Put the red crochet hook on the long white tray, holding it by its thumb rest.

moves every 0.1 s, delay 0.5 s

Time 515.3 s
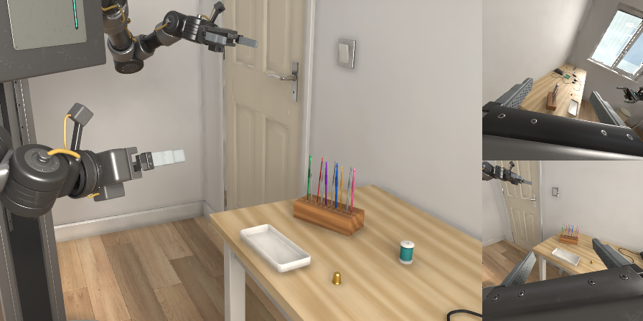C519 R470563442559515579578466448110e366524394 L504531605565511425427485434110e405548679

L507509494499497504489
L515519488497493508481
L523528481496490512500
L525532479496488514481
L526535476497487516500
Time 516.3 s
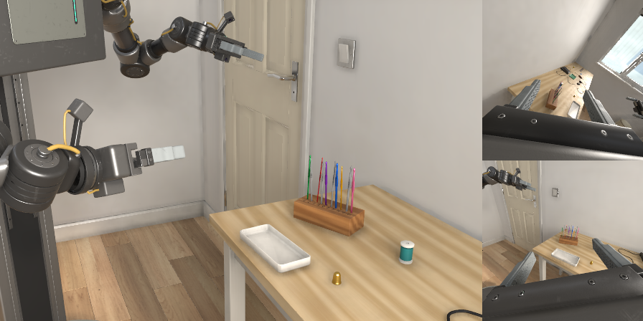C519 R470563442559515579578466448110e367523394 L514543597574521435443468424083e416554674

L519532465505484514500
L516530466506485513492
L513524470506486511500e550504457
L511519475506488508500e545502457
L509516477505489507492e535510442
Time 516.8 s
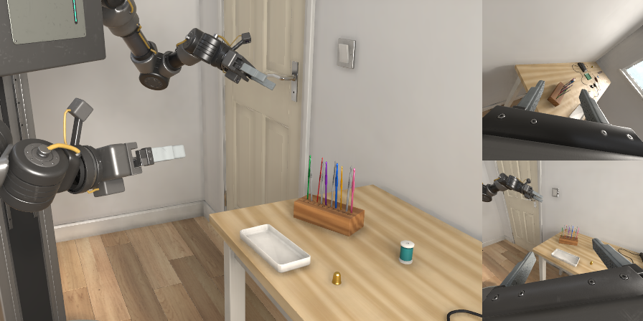C519 R470563442559515579578466448110e367523394 L526560582579541454472457414060e437562661

L509514479505490505500e516526414
L508513478505490505500e500533403
L506514478506490505500
L506514477507489505492e502507448
L507516474508486505500e515494467
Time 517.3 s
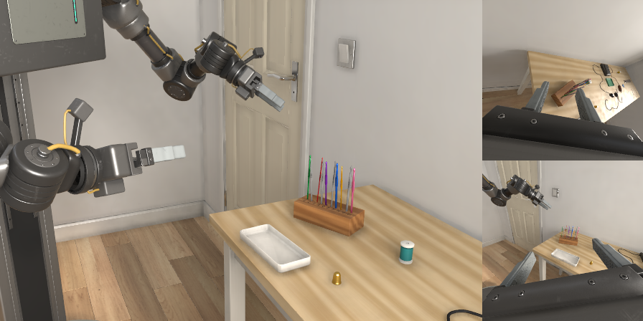C519 R470563442559515579578466448110e367523394 L532572568579557477500463407044e459566639

L509517470509483505492e526484472
L509517466510482504500e530480466
L509515466511482503492e529476460
L507513467510482502500e525475454
L507511468510482502493e522473450
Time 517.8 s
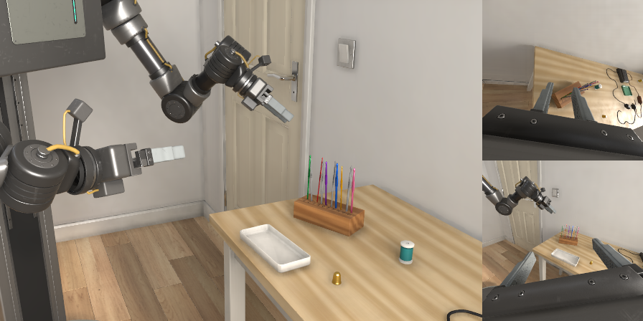C519 R470563441559515579578466448110e367523394 L536578557576564497519473406036e463574607

L507510470509482501500e519470449
L507509473508484501500
L506507477507486500500
L505506481506489500500
L505505483504492499500
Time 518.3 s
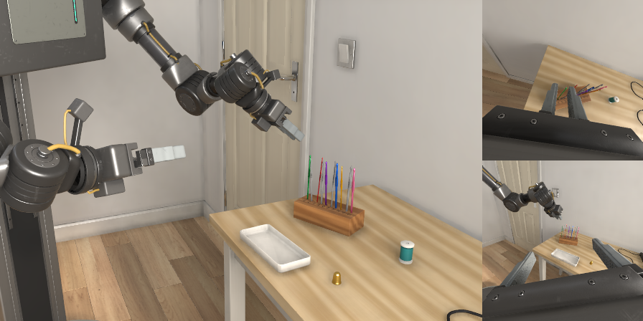C519 R470563442559515579578466448110e367523394 L540585541569566531549490413013e476562587

L504504487503495498500
L503502492
L501501498500499500500
L500500500
hold
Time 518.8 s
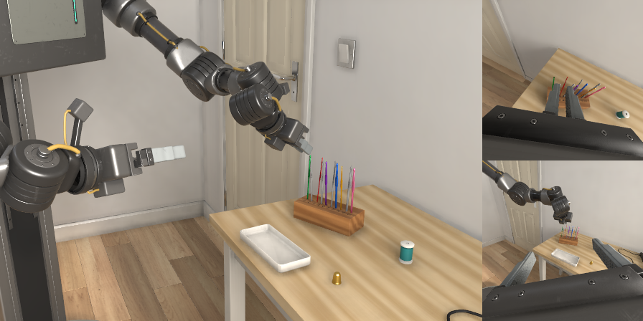C519 R470563442559515579578466448110e367523394 L544588530559560554567500426013e482547566

hold
L506501506
L515501514
L521504521
L523508522500500500500
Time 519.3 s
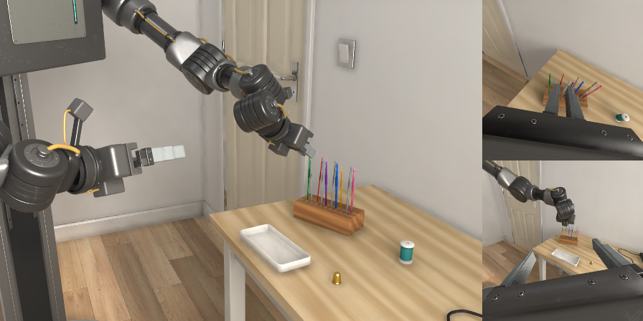C519 R470563442559515579578466448110e367523394 L544589528558559556569500428013e483544562

L519512519
L513512513
L506508506
L502504502
L501501500500500500500
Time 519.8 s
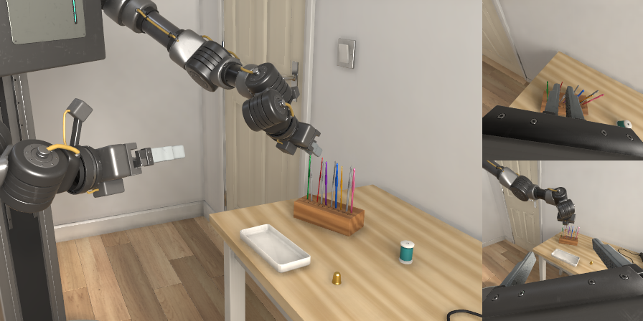C519 R470563442559515579578466448110e367523394 L551591534558559556569500428013e486542566

L500500501
hold
hold
L500500501500500500497
L500500501500500500496
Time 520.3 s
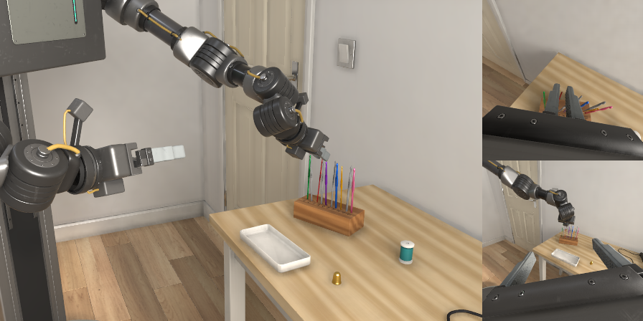C519 R470563442559515579578466448110e367523394 L555594538558559556569500428013e487541567

hold
L500501500500499500497
L499506499
L497512497500500500505
L496518496
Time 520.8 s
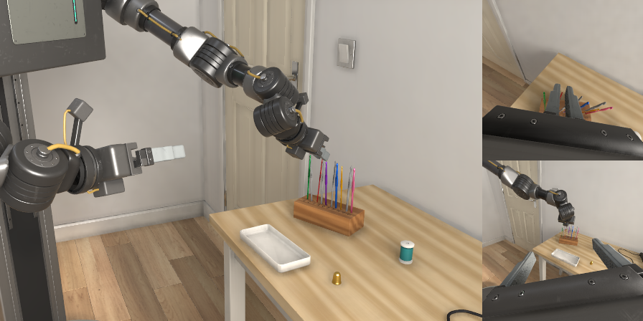C519 R470563442559515579578466448110e367523394 L555594538558559556569500428008e487541568

L496521497
L498521498
L498519498
L498516498
L498513499
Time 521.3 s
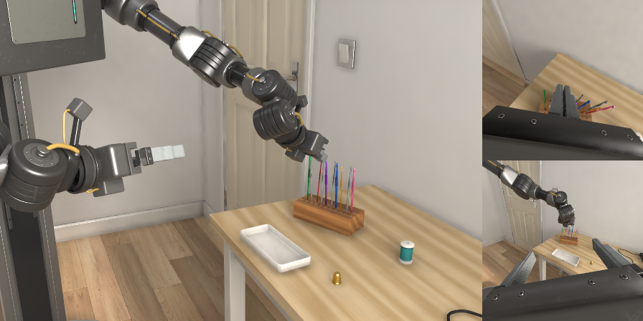C519 R470563442559515579578466448110e367523394 L554597537558558557570500428004e486541565

hold
L500503500
hold
hold
hold
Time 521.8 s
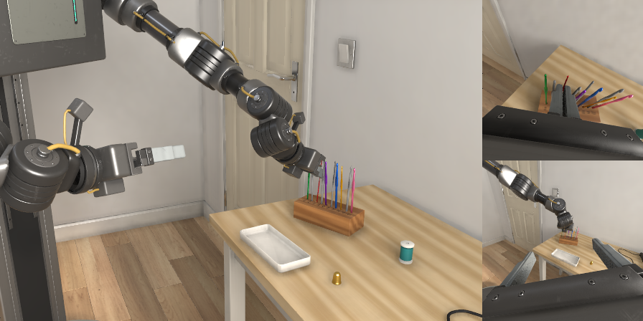C519 R470563442559515579578466448110e367523394 L553606537558558557570501428004e484541561

L500500500500500500497
hold
L499500499501500499500
L498500498502500498500
L497498498503500497500
L497496498503500497500
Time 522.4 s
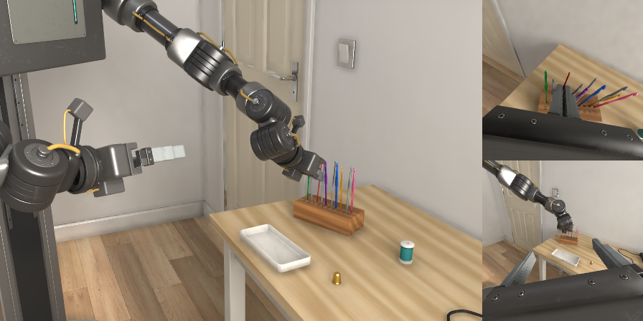C519 R470563442559515579578466448110e367523394 L553607537558559556570500428004e484542561

L498491499502500498500
L499484500501500498500
L500476500
L500470501
L500474501
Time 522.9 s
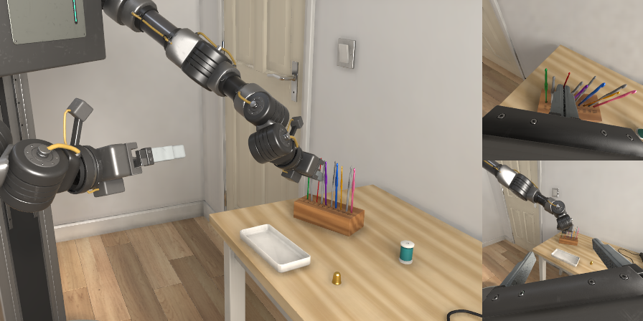C519 R470563442559515579578466448110e367523394 L552607536560555558570500428001e482542559

L501485501501500500507
L500496500
hold
hold
L500500500500499500507
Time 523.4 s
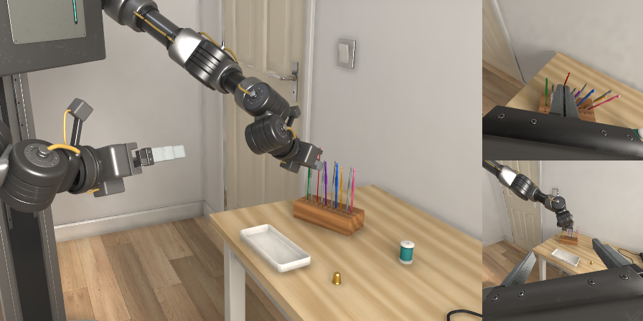C519 R470563442559515579578466448110e367523394 L552597535561553559569500428001e485541564

hold
hold
hold
L491497492498499500490
L482494485495498501500
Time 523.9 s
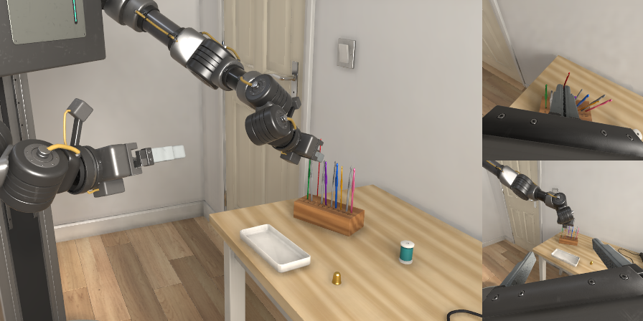C519 R470563442559515579578466448110e367523394 L552594536561553559569500428002e485541564

L479496481491495502500
L483499485487491502500
L485504486484489502500
L485506487483489503500e492512502
L485507487483489503500e491514504
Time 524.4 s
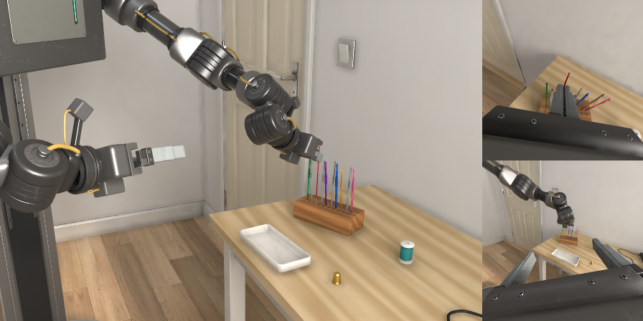C519 R470563442559515579578466448110e367523394 L549593533560555559571499429001e484542563

L485508487483489503500e491514504
L486508486484489503500e490513502
L486509486483489503500
L487510486483489502500
L487511487483489502500
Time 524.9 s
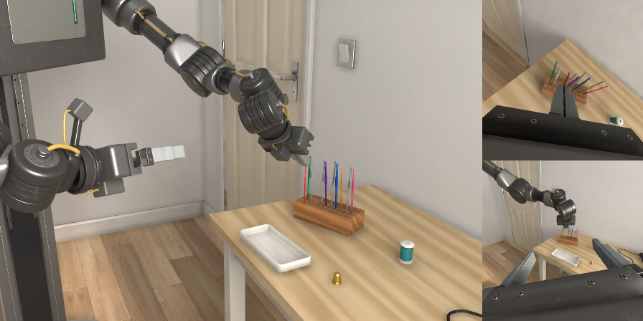C519 R470563442559515579578466448110e367523394 L541595525548571551582486444001e480547563

L487512487483489502500
L487512487483489503500
L488512487483490503500
L489512487483490503500
L489513487483489503500
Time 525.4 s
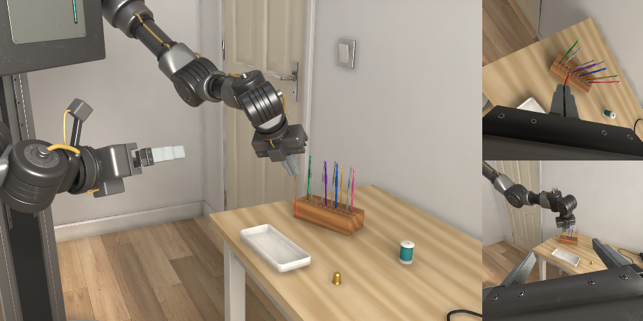C519 R470563442559515579578466448110e367523394 L535599518536586537591476466001e475554564

L489512487483489503500
L489513487483489502500
L489513487483489502500
L490514487483489503500
L491513488483490503500
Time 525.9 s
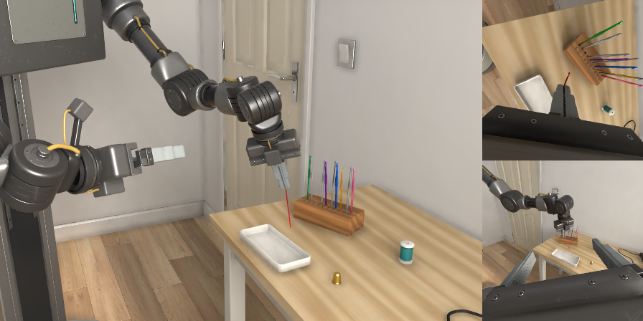C519 R470563442559515579578466448110e367523394 L529605512527595516596474490001e469561565

L492514489483489502500
L492514489483489502500
L492515490483489503500
L493515490483489503500
L494515491483489503500
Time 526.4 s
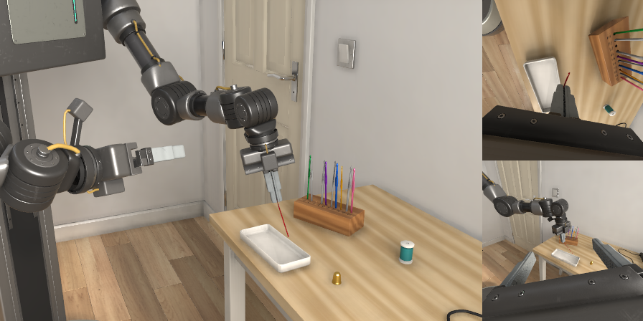C519 R470563442559515579578466448110e367523394 L524612506521597493597480515001e460568565

L495515492484490502500
L496516494487491502500e483508501
L498515496490493501500e491506504
L499509498e497503504
Le499501503
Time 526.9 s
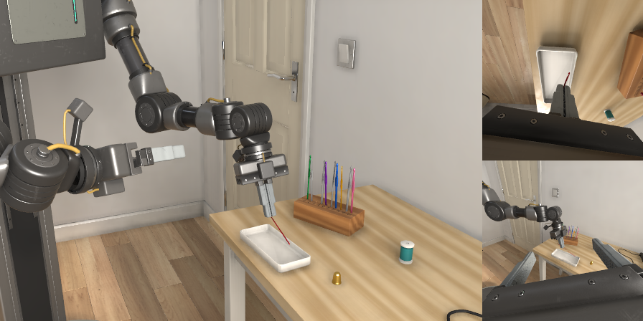C519 R470563442559515579578466448110e367523394 L520619500521593470592492537001e449574565

hold
L500500500
hold
L500504500499500500500
L500510500
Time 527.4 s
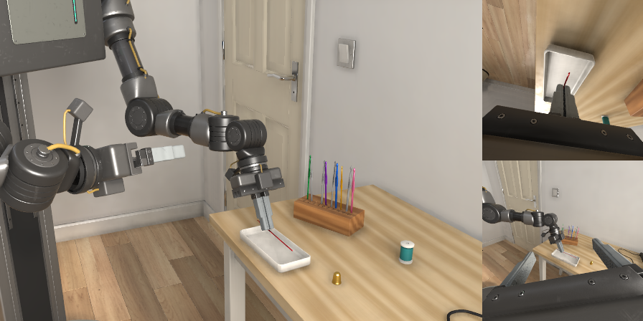C519 R470563442559515579578466448110e367523394 L519625499522588459588500547001e444576566

L500514500
L501513500
L501511500
L500509500
L500506501
hold
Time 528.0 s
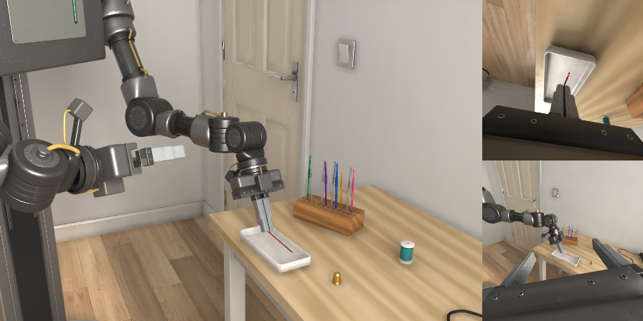C519 R470563442559515579578466448110e367523394 L519627498522588458588500547001e444576566

hold
hold
L500500500500500501513
hold
hold
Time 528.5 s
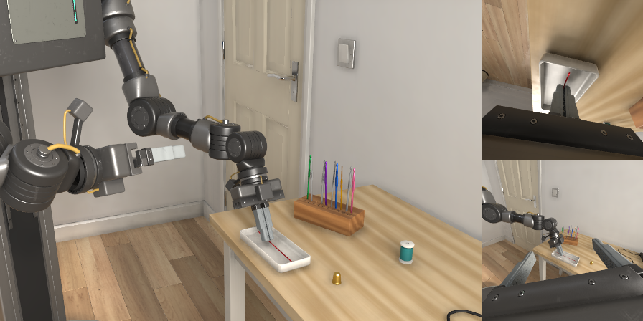C519 R470563442559515579578466448110e367523394 L519632498522588458588500547001e445576567

hold
L500498500
L499490500
L499483501
L499485501e502501505
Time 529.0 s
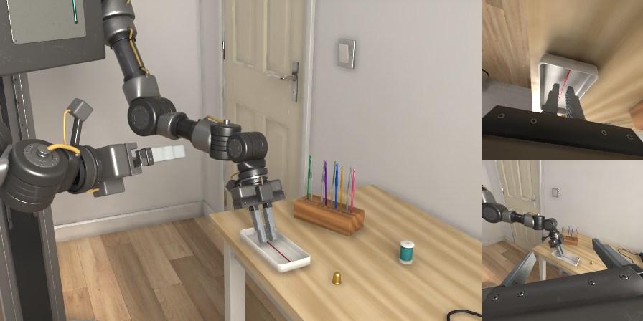C519 R470563442559515579578466448110e367523394 L519632498522588458588501547014e445576567

Le511501512
Le518499517
L500500500e520497517
Le522495517
Le523494517
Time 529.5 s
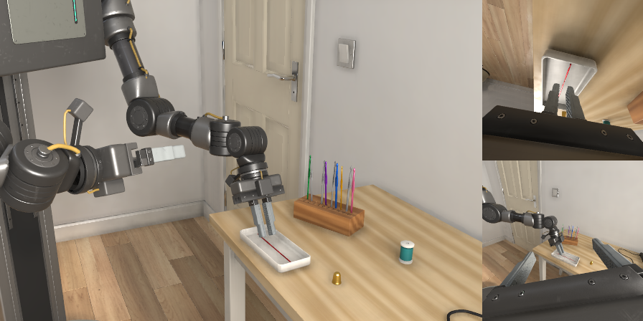C519 R470563442559515579578466448110e367523394 L519627498522588458588501547014e445576567

Le524492516
Le525490516
Le525488515
Le525487514
Le525486512
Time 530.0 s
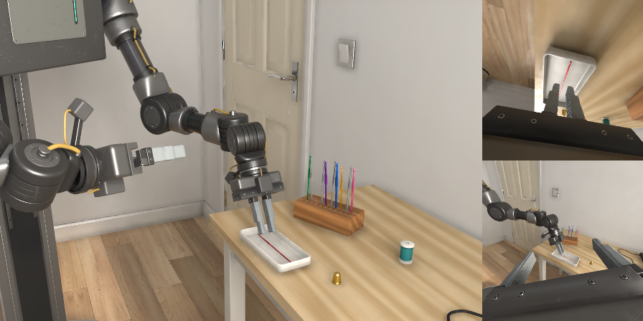C519 R470563442559515579578466448110e367523394 L519627499522588458588500547014e454575575

Le526484512
L500499499e525482510
L500499499500501500500e525480509
Le524480507
L500500501e523480506
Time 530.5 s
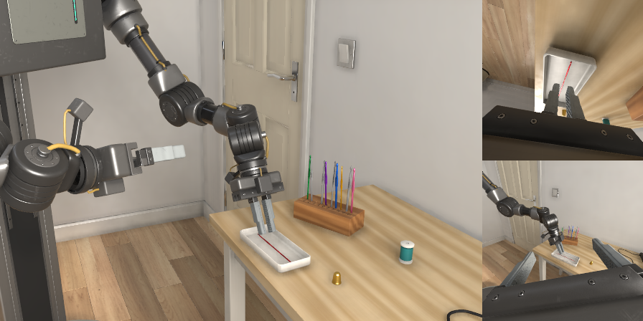C519 R470563442559515579578466448110e367523394 L519627499522588458588500547014e466569582

Le522479505
L499498501499500500536e521478504
L496484504e517482509
L491468508e513487515
L485457514
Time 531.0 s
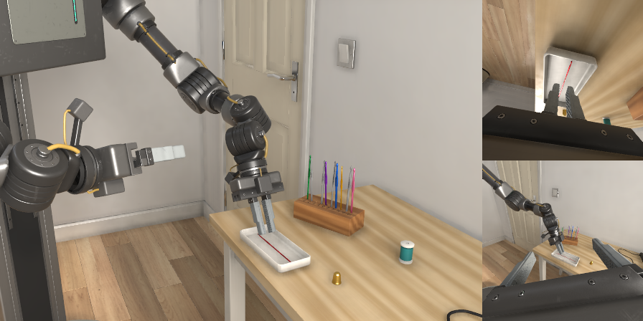C519 R470563442559515579578466448110e367523394 L519627499522588458589500546014e478560586

L481456519
L479461521
L480468519e508490516
L486481513
hold
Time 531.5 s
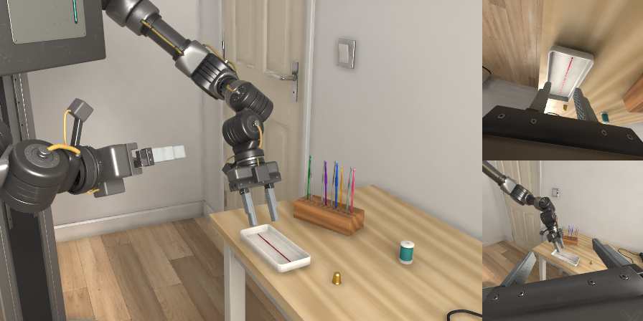C519 R470563442559515579578466448110e367523394 L516617501522588458588500547050e486552592

hold
hold
hold
hold
L500499500
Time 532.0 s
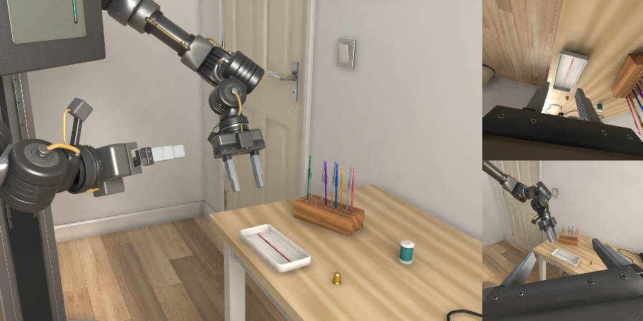C519 R470563442559515579578466448110e367523394 L508604509522588457588500547050e488550600

L500499499
hold
hold
hold
hold
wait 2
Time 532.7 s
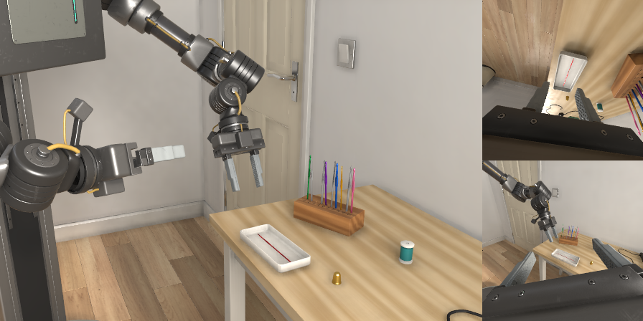C519 R470563442559515579578466448110e367523394 L508604508522588457589500547050e488549599

hold
hold
hold
hold
hold
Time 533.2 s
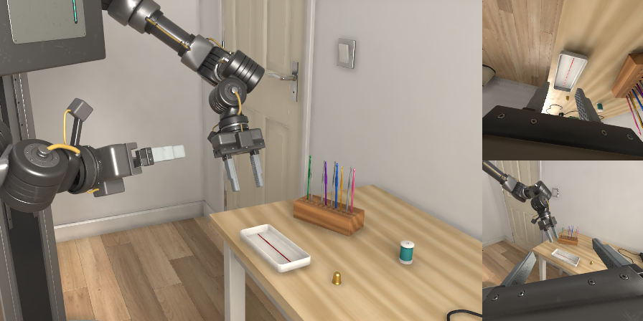C519 R470563442559515579578466448110e367523394 L508604508522588458589500547050e488549599

hold
hold
hold
hold
hold
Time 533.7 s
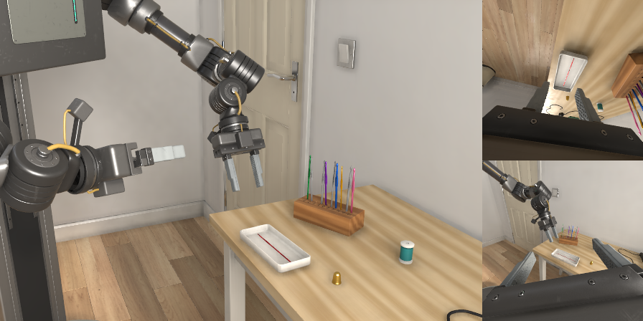C519 R470563442559515579578466448110e367523394 L508604508522588458589500546050e488549599

done
